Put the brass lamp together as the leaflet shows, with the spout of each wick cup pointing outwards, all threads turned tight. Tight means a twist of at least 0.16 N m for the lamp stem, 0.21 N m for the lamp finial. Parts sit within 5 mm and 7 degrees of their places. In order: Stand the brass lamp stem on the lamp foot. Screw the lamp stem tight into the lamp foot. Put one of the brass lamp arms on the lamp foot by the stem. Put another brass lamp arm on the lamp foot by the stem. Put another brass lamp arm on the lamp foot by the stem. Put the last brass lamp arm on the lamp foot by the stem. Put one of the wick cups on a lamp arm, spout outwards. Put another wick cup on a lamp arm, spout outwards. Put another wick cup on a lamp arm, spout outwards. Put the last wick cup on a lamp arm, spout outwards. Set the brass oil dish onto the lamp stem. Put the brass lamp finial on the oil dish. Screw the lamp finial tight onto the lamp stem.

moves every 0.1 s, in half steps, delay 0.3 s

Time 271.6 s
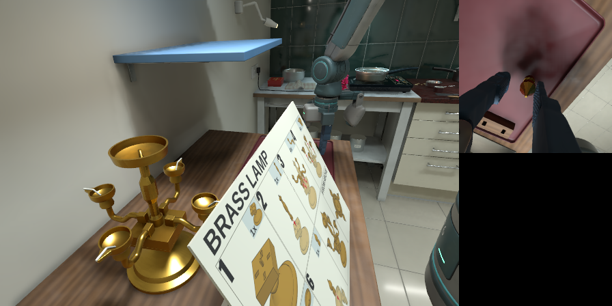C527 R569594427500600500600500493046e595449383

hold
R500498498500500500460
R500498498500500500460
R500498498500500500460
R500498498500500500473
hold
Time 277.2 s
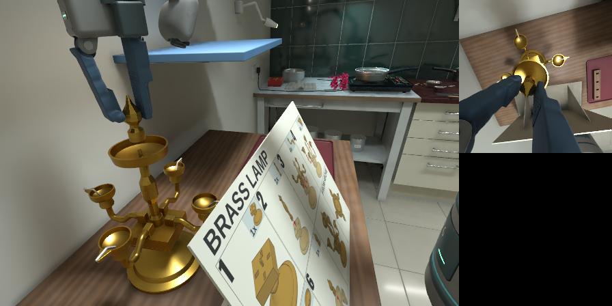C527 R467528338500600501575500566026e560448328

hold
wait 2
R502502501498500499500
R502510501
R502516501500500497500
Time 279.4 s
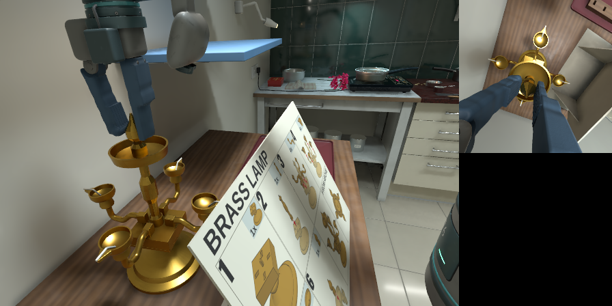C527 R467535335501600500592499461026e559449327

R490498493500614503500
R489496498501614503500
R489496500501614503500
R488496502502614500500
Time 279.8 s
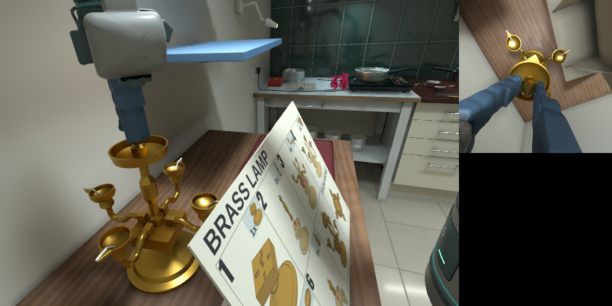C527 R465535333501600499534499406026e557450326

R488496505502614500500
R490496509502614501500
R492496511503614501500
R494496512503614500500
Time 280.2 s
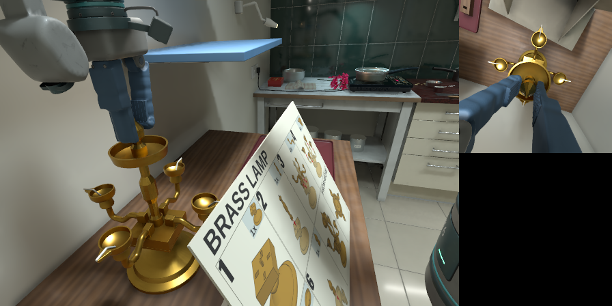C527 R462535333501600499454500411026e555453326

R497496513502616501500
R499496515502616501500
R502496515500614500500
R505496514500614500500
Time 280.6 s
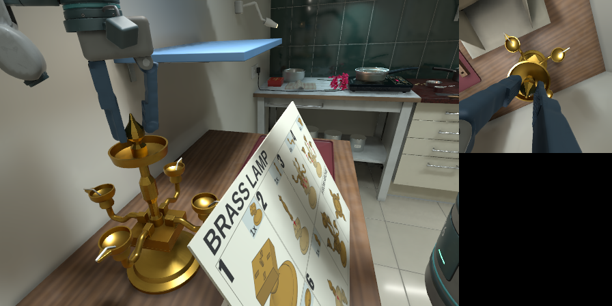C527 R460535335500600500404500473026e554454327

R508496513500614498500
R510496511501614497500
R513496511501614497500
R515496508500616500500
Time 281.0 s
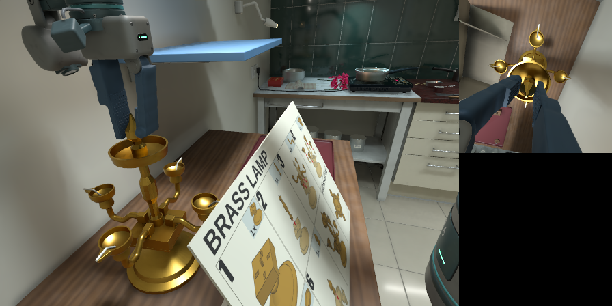C527 R461535338500600500414500552026e554454328

R515496506500608500500
R512496503498570499500
hold
hold
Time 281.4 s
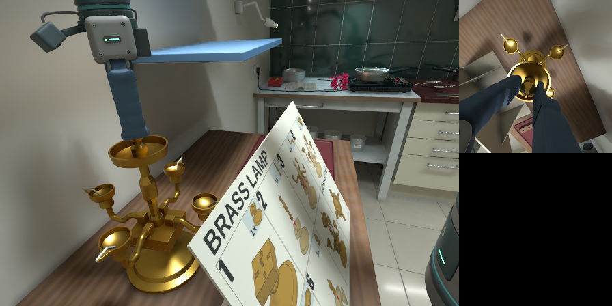C527 R463535339500600501485499599026e556452329

R504496500498500500500
R504498500498500500512
hold
hold
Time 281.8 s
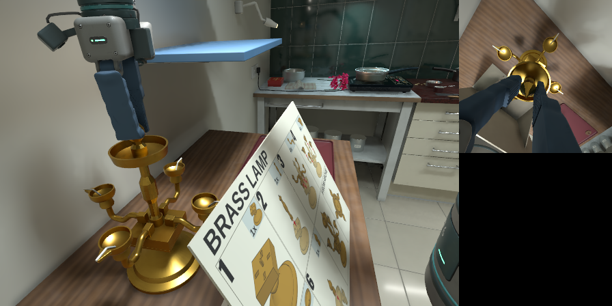C527 R463535339500600500490500599026e556452329

hold
R504496500500498500500
R502496504500488500500
R497498508500470500500
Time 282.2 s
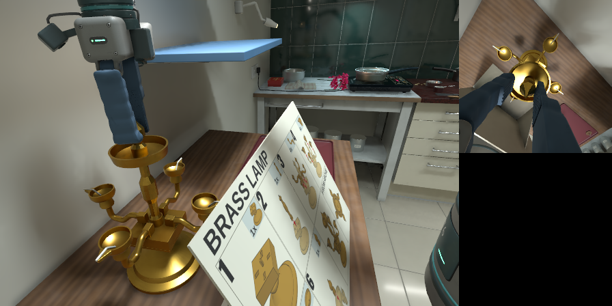C527 R463535339500600500490500599039e556452329

R493498505500436500500
R488498498500406500500
R488496492499390502500
R491498488499388502500
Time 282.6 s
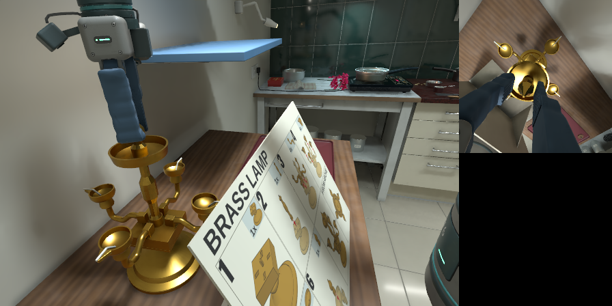C527 R462535340501600500459500591039e555453329

R494496486501388501500
R498496484501388502500
R500496482500388500500
R504496483500388500500
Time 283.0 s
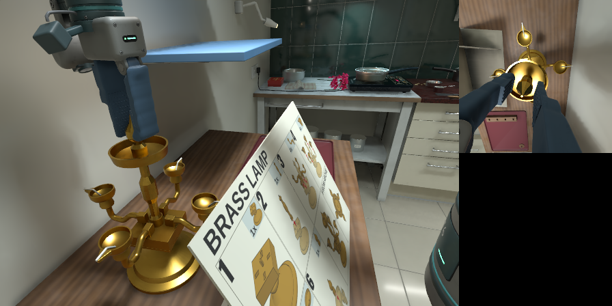C527 R459535338500600501406500534039e553455328

R507498484500388500500
R511496483500388500500
R514496486498388499500
R515496488500388500500
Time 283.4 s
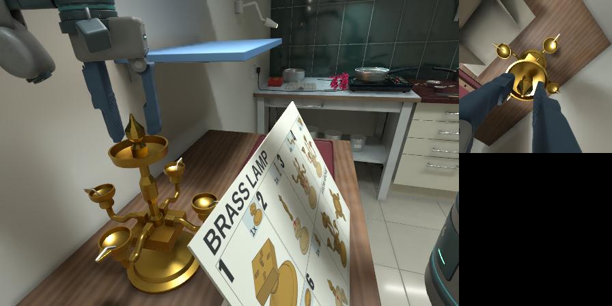C527 R459535334500600501406500465039e553455326

R518498492500388500500
R520498493500388500500
R523496497498388501500
R520496500500388500500
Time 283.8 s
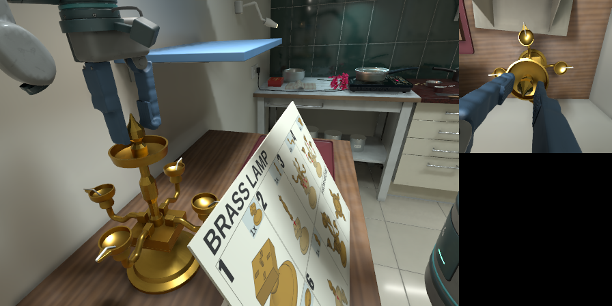C527 R462535332500600501460501408039e555452325

R520496506500388500500
R519498508500388498500
R517498511500388500500
R515496513500388500500
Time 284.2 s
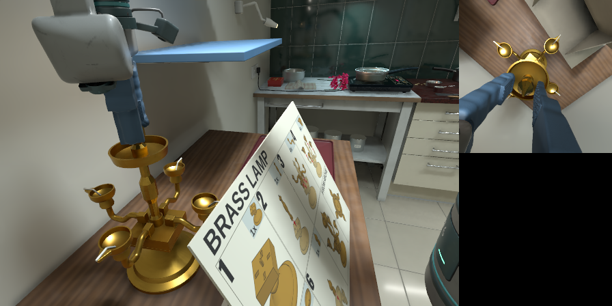C527 R466535332500600500547500412039e558449325

R514496517500388500500
R510496520500388500500
R505498519500388500500
R503498518502388500500
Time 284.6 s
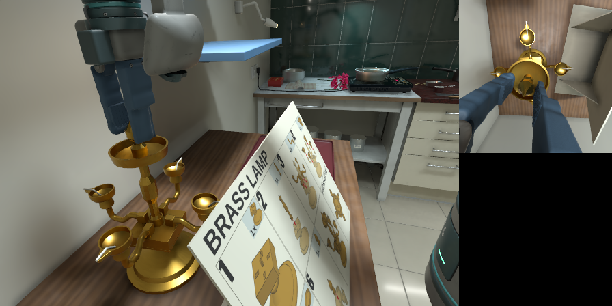C527 R468535335500600499596500473039e560447327

R500498516502388500500
R494496515500388500500
R492496514499388502500
R491498513499392502500
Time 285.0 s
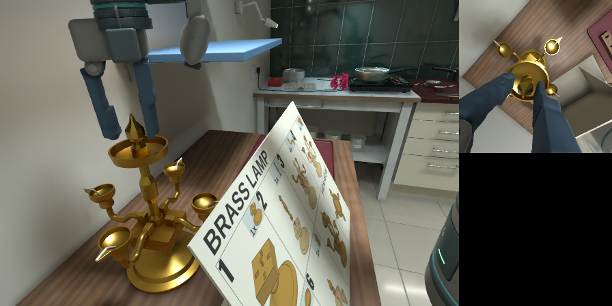C527 R468535338501600500591500541039e560448328

R493498504501418501500
R493498497501450502461
R497496493501478502500
hold
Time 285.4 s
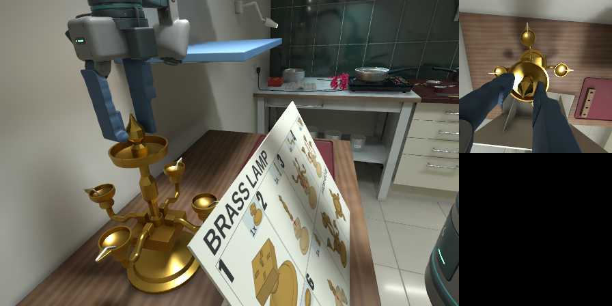C527 R465535340501600500537500593039e558450329

R504496501500500500500
R504496501500508500500
R508496497500546500500
R513496495498590501500
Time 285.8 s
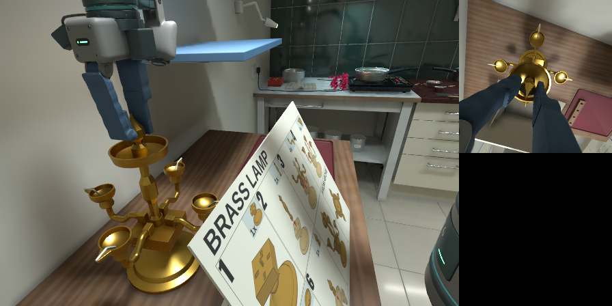C527 R465535339501600500532500595026e557451329

R514496491498614501500
R512496489498616501500
R509496487499616501500
R505496487499618502500
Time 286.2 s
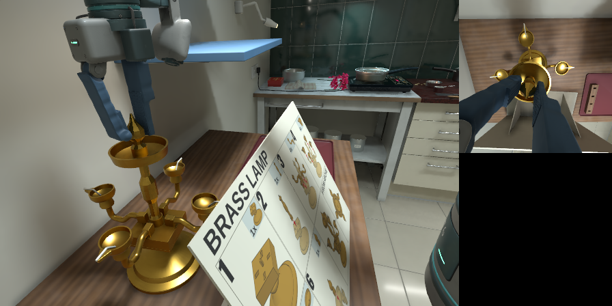C527 R466535338500600500575500566026e558449328

R502496486497618501500
R499496486498616502500
R496496486498616502500
R494496489500618500500
